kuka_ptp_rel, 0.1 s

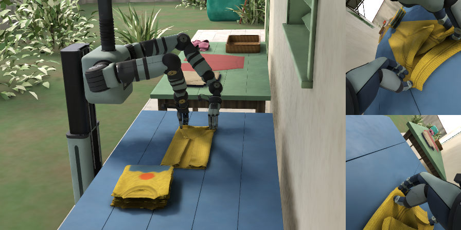R joints 103 -9 51 97 15 1 -74, 350 150 815, 0 -7 -100, -1 100 -7, 16, tips 13 24 104, 17 53 105, 4 52 106, -10 51 103. L joints 105 29 25 85 -10 -34 -103, 502 147 815, 1 -9 -100, 0 100 -9, 17, tips 12 -24 104, 17 -54 105, 3 -54 105, -11 -51 102. Torso joints 725. Base. Camera 688 -1947 1640, -17 93 -34, 99 16 -4

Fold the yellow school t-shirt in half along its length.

R: PTP_REL {A1 0.08, A2 0.30, A3 -0.13, A4 0.31, A5 -0.13, A6 0.07, A7 -0.14}
R: GRIP(9.0)
R: SET_thumb({thumb_x 0.0, thumb_y 2.4, thumb_z 0.1})
R: SET_index({index_x 0.0, index_y -2.2, index_z 0.1})
R: SET_middle({middle_x 0.0, middle_y -2.6, middle_z 0.1})
R: SET_ring({ring_x 0.0, ring_y -2.0, ring_z -1.0})
L: PTP_REL {A1 -0.01, A2 -0.12, A3 0.07, A4 0.06, A5 0.03, A6 0.13, A7 0.09}
L: GRIP(10.3)
L: SET_thumb({thumb_x 0.0, thumb_y -1.6, thumb_z 0.1})
L: SET_index({index_x 0.0, index_y 1.3, index_z 0.1})
L: SET_middle({middle_x 0.0, middle_y 1.3, middle_z 0.0})
L: SET_ring({ring_x 0.0, ring_y 2.0, ring_z 0.0})
